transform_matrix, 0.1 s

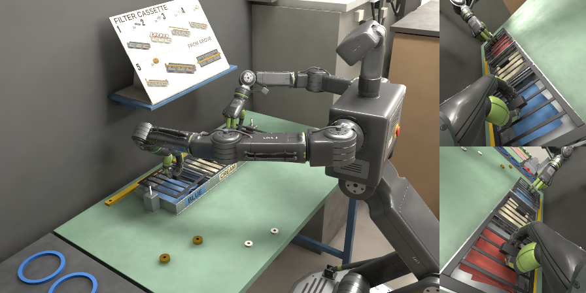R 562 -115 83, -1 1 -100, 12 99 1, 18, tips 15 32 124, 23 65 125, 6 65 124, -10 43 56, -22 42 51. L 607 276 84, 2 2 -100, 10 99 3, 18, tips 15 -31 124, 24 -64 125, 6 -64 125, -10 -43 56, -22 -42 51. Base. Camera -255 1318 915, 47 -74 -48, -86 -51 -5
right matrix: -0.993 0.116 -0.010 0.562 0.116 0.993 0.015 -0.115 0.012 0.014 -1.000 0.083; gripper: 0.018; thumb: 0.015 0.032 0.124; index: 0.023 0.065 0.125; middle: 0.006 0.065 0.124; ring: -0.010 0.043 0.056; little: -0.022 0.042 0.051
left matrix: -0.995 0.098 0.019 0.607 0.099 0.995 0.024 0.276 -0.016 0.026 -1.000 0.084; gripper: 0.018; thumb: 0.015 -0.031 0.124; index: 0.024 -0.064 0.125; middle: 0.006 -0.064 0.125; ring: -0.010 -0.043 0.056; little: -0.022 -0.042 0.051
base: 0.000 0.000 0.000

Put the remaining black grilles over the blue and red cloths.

right matrix: -0.993 0.117 -0.010 0.563 0.116 0.993 0.015 -0.115 0.012 0.013 -1.000 0.081; gripper: 0.004; thumb: 0.015 0.038 0.122; index: 0.023 0.061 0.124; middle: 0.006 0.063 0.123; little: -0.021 0.041 0.052
left matrix: -0.994 0.107 0.018 0.608 0.108 0.994 0.023 0.276 -0.015 0.025 -1.000 0.082; gripper: 0.003; thumb: 0.015 -0.038 0.122; index: 0.023 -0.060 0.124; middle: 0.006 -0.059 0.123; little: -0.021 -0.041 0.052
